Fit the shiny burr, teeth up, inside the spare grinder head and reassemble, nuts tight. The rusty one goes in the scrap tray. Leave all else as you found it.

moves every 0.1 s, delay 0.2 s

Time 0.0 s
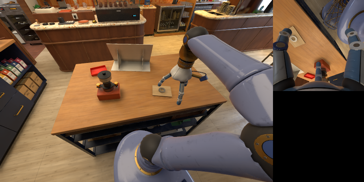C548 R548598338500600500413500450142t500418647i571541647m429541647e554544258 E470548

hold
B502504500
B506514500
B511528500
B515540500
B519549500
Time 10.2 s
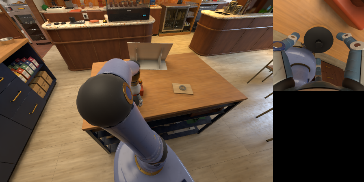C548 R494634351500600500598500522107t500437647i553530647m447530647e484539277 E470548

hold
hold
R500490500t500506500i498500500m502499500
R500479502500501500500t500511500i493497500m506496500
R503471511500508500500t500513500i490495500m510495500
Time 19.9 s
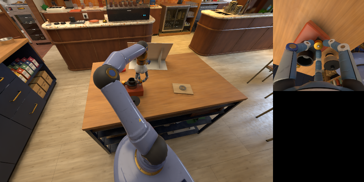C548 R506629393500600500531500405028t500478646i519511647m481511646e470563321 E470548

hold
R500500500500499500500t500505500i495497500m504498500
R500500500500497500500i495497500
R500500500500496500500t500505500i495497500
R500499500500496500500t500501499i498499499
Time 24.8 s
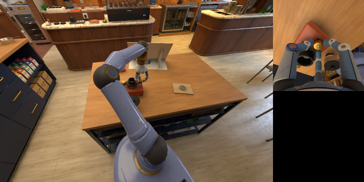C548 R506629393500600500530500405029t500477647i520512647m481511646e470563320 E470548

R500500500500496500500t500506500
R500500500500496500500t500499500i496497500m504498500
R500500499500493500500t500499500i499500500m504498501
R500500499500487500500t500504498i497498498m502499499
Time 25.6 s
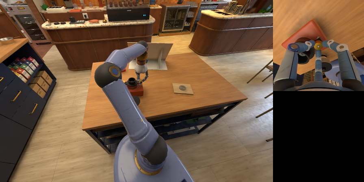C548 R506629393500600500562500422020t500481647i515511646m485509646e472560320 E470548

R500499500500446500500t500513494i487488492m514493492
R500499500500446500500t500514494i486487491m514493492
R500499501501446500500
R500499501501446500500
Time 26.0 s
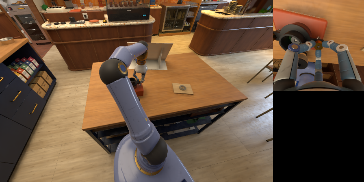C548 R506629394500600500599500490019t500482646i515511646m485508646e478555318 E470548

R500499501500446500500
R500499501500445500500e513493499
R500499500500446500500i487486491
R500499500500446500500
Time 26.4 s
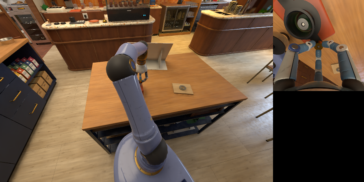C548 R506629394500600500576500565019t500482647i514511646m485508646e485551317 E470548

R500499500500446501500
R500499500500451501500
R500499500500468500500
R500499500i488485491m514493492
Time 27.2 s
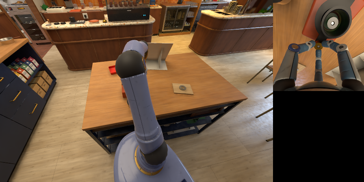C548 R507629394500600500489500599020t500482647i516509647m486509646e493547316 E470548

R500499500500506500500t500500499i500501500m499500500
R500499500500514500500t500499500
R500500499500523500500t500499499i501501499m498500499e492503500
R499500499500535500500t500498500i501501499m498501500
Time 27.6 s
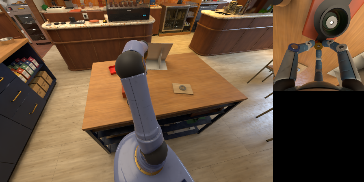C548 R507629394500600500495500600022t500480647i517510647m485510646e493547316 E470548

R500500500500546500500i502501499m498501500
R500500500500551500500t500498500i501501500
R500500500500552500500
R500500499500552500500i501500500m499500500e483508502
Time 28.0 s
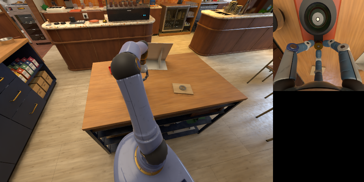C548 R506629394500600500550500587026t500478647i518511646m483510646e489549316 E470548

R500500500500553500500
R499500500500552500500m499501501
R500500500500552500500m499501501
R500500499500552500500
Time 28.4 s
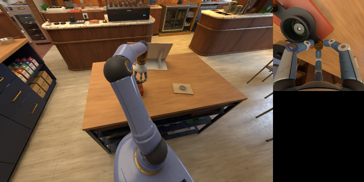C548 R506629394500600500596500527028t500478647i519511646m482510646e483552317 E470548

R500500499499552500500e484513504
R500500500499552500500
R499500500500552500500
R500500499500552499500
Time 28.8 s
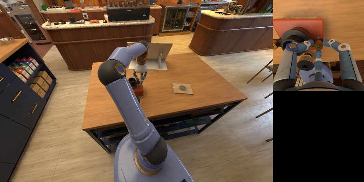C548 R506629393500600500588500452029t500478647i519511646m481511647e477556318 E470548

R500500499500548499500
R500500500500531500500e491511504
hold
hold
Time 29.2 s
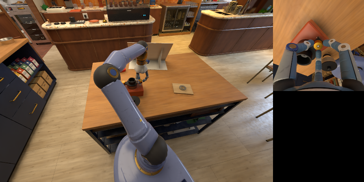C548 R506629393500600500532500405029t500478647i519511646m481511647e470562320 E470548

R500500500500500500500
hold
hold
R500500500500498500500t500503500i498499501m503498500
R500500500500497500500t500505500i497498501m505497500
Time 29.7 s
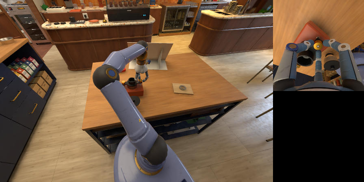C548 R506629393500600500531500405029t500478647i519511646m481511647e470563320 E470548

R500499500500497500500t500505500i496497500
R500499500500496500500t500500499i495497500m504497500
R500500500500493500500t500504498i495497498m504497498
R500500500500487500500t500509496i489494494m510494494
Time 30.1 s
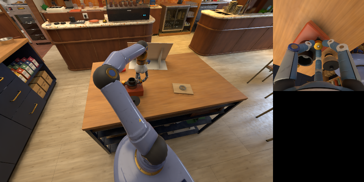C548 R506629393500600500534500406022t500480647i517510647m485509647e470563320 E470548

R500500500500471500500t500514494i484490490m515492490
R500499500500455500500m515492491
R501499500500448500500
R501499500500446500500i486490491e514488497
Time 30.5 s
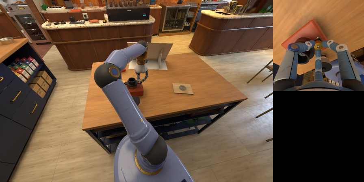C548 R506629393500600500562500422019t500482646i515510646m486508646e472561320 E470548

R500498500500446500500
R500498501500446500500
R500499501500446501500
R500499501500446501500
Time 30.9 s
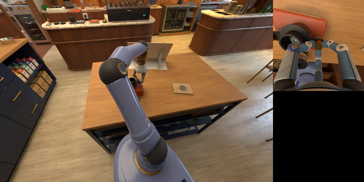C548 R506629393500600500599500490019t500482646i515510646m486508646e478555318 E470548

R500498500500446500500i487489492e513491498
R500498500501446500500
R500499500500446500500m516493491
R500498501500447500500
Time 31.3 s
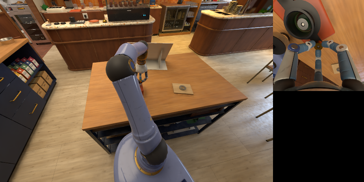C548 R506629394500600500576500565019t500482646i515510646m485508646e485551317 E470548

R500498501500446500500
R500498500500449501500
R500498500500468501500
hold
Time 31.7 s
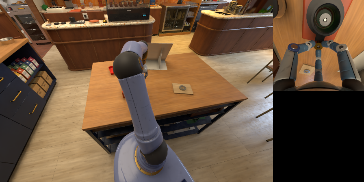C548 R506629394500600500507500600019t500482646i515509646m486508646e491548316 E470548

hold
R500499500500500500500
Re496502500
hold
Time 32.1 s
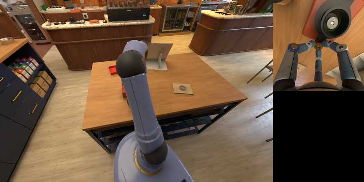C548 R506629394500600500489500599019t500482646i515509646m486508646e494547316 E470548

Ri487488491m515493492
Rt500510496i490491494m511494494
R500499500500502500500t500503499i496497498m504498498
R500499500500506500500t500499500i500501500m499500500
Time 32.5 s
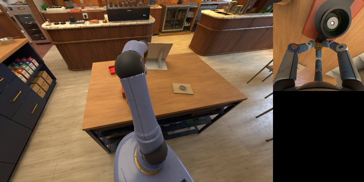C548 R506629394500600500488500599019t500482646i515509646m486508646e493548316 E470548

R500499500500514500500t500499500i501501500m499501500
R500499499500523500500t500498500i501501500m498501500
R500499499500536500500t500498500i501501500m498501500
R500500499500546500500t500498499i501501499
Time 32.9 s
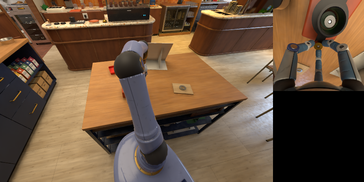C548 R507629394500600500508500600024t500479647i518510647m484510646e491548316 E470548

R500500500500551499500t500500499
R499500500500552500500i501501500m498501500
R499500500500552500500t500500501e484508502
R501500499500552500500m498501500
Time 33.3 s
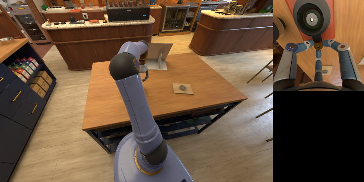C548 R506629394500600500572500569026t500478646i518511646m483510646e487550317 E470548

R500500499500552500500i501500500
R500500499500552500500
R499500500500552500500e483513504
R499500500500553500500
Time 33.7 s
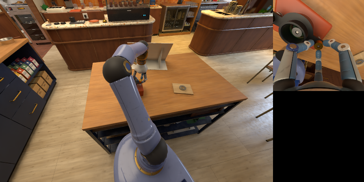C548 R506629394500600500600500509028t500478647i519511646m481511646e482553317 E470548

R499500500500553500500
R500500499499552500500
R500500499499552500500
R500500500500549500500e485515505
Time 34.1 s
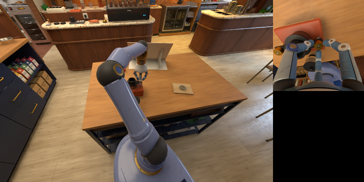C548 R506629394500600500577500436029t500478647i519511646m481511646e475557319 E470548

R500500500500531500500
hold
hold
hold
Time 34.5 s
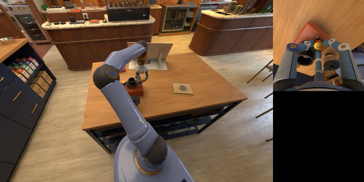C548 R506629393500600500530500405029t500478647i519511646m481511646e470563320 E470548

R500499500500498500500t500504499i498499500m502499500
R501499500500497500500t500506499i496498500m504498500
R501500500500497500500
R500500500500496500500t500500499i496498500m504498500
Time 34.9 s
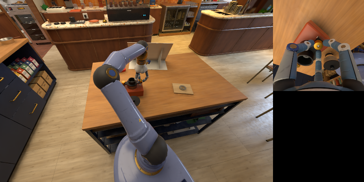C548 R506629393500600500532500405027t500479647i519511646m481511646e470563320 E470548

R500500499500493500500t500502499i499499499m501499499
R500500499500487500500t500507498i493496497m506496497
R500500500500471500500t500512495i488492493m512493493
R500500500500455500500t500515493i485490491m515492492
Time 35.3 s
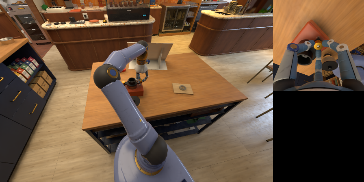C548 R506629393500600500540500409023t500480647i516510647m484509646e471562320 E470548

R500499500500447500500
R501499500500446500500t500513494i486489492
R501499500501446500500e513488496
R500499500501447500500i487488492
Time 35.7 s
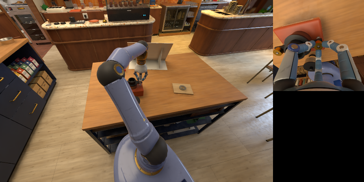C548 R506629393500600500592500462019t500482646i515510646m486508645e477556318 E470548

R500499500500446500500
R500499500500445500500
R500499500500446500500
R501499500500446501500
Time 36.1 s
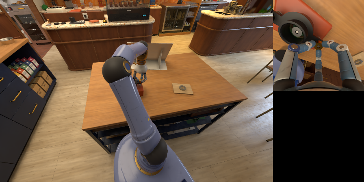C548 R506629394500600500592500539019t500482646i515510646m486508645e483552317 E470548

R501499500500446501500e513495499
R500499500500446500500
R500499500500446500500
R501499500500449500500
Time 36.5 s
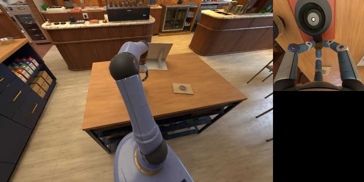C548 R507629394500600500536500593019t500482646i515510646m486509645e489549316 E470548

R501499500500468500500
hold
Ri486487491m513493493
hold
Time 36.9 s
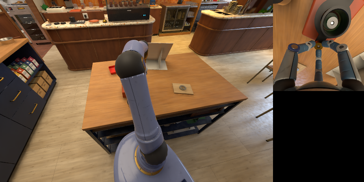C548 R507629394500600500488500599019t500482646i515510646m486509645e493547316 E470548

Rt500510496i490490494m510494495
R501499500500502500500t500503498i496497498m503498498
R501499500500506500500t500499500i500501500m499500500
R500499499500514500500t500499500i501501500m499501500
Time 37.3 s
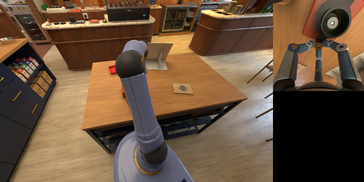C548 R507629394500600500489500599020t500482646i516509646m486509645e493547316 E470548

R500499499500523500500t500499500i501501500m498501500
R500500500500536500500t500498500i501501500m498501500
R500500500500546500500e486506501
R499500500500551500500
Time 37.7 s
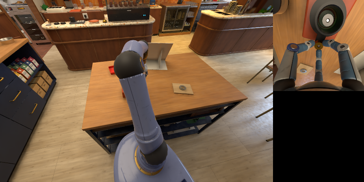C548 R507629394500600500515500599024t500480647i518511647m484510646e492548316 E470548

R499500499500552500500m498500500
R500500499500553500500t500499500i501500500
R500500499500552500500m498501501
R500500500500552500500m498501501
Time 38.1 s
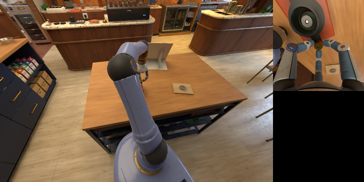C548 R506629394500600500584500554027t500478647i519511647m482511646e485551317 E470548

R500500500499552500500e482511504
R500500500500552500500
R499500500500552500500
R499500499500553500500
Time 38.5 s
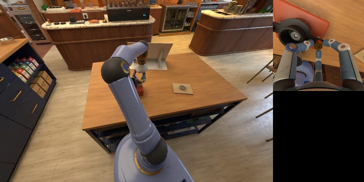C548 R506629394500600500599500489029t500477647i519511647m481511647e480554318 E470548

R500500500500552500500
R500500500499552500500e485516505
R500500500499548500500
R499500500500531500500
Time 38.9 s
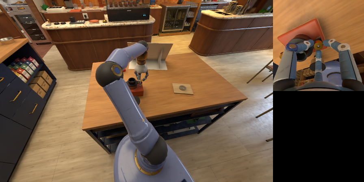C548 R506629393500600500563501422029t500477647i519511647m481511647e474558319 E470548

hold
hold
hold
R500500500500498500500t500503500i497498500m502498500
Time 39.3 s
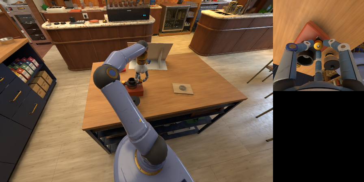C548 R506629393500600500531500405029t500477647i519511647m481511647e470562320 E470548

R500500500500497500500t500505500i496497500m504497500
R500500500500497500500t500505500i496497500
R501500500500496500500t500501500i495498500m505498500
R500500500500493500500t500503498i495497498m504498498
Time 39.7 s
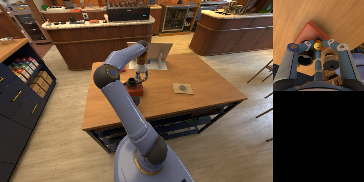C548 R506629393500600500533500406024t500480647i517510647m483510647e471562320 E470548

R500500500500487500500t500509496i490494494m509495495
R500500500500471500500t500510495i489493493m511494493
R500500500500455500500i490493494m510495495
R500499500500448500500t500510496i490492494m511495495e512489496
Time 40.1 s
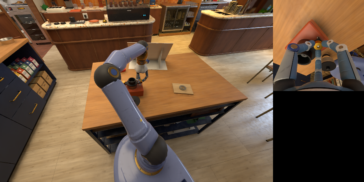C548 R506629393500600500549500413020t500481646i515509646m485508646e472561320 E470548

R500499500500446500500t500511496i488491493m512494494
R500499500500446500500t500512495i486490492m513493493
R500499500500446500500i485489491m514492492
R500499500500447500500t500512494
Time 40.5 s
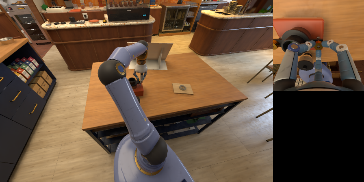C548 R506629394500600500598500481019t500482646i515509646m485508646e479555318 E470548

R500499500500446500500e514491497
R500499500500446501500
R501499500500446501500
R501499500500446500500
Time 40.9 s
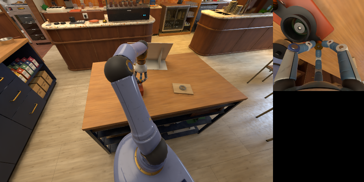C548 R506629394500600500582500557019t500482646i515509646m485509646e485551317 E470548

R500499500501446500500e512494498
R500498500500446501500
R500499500500450500500
R501499500500469500500
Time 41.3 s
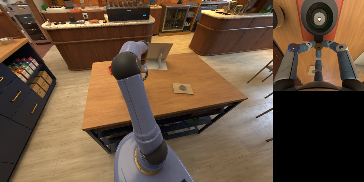C548 R506629394500600500516500599019t500482646i515509646m485508646e491548316 E470548

R501498500500488500500
hold
Rt500510496i488490493m511493494
R500499500500501500500t500508496i490492494m509495495
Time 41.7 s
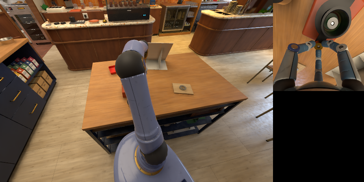C548 R507629394500600500488500599019t500482646i515509646m486508646e493547316 E470548

R500499500500503500500t500503499i496497499m503498499
R500499500500506500500t500499500i500501500m499500500
R500499500500513500500i501501500m499501500
R500499499500523500500t500499499i501501499m498501499
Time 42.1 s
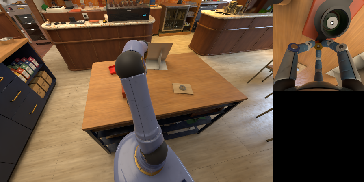C548 R507629394500600500492500600021t500481647i516509647m485509646e493547316 E470548

R500500499500536500500t500498499i501501499
R500500499500546500500i501501500m498501500e486505501
R500500500500551500500i501501500
R499500500500552500500
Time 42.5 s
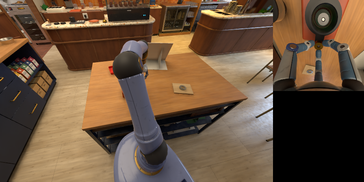C548 R506628394500600500532500595025t500479646i518510646m483510645e491548316 E470548

R500500500500552500500t500499501i501501500m498501501
R500500499500552500500
R500500499500552500500e484509503
R500500500500552500500i501500500
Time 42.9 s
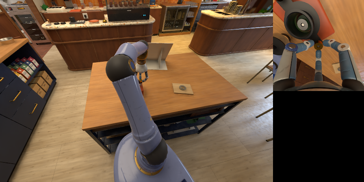C548 R506629394500600500589500546028t500478646i519511646m482511646e485551317 E470548

R499500500500552500500
R500500500500553500500m499500500
R500500499500552500500
R500500499499552500500e484515505
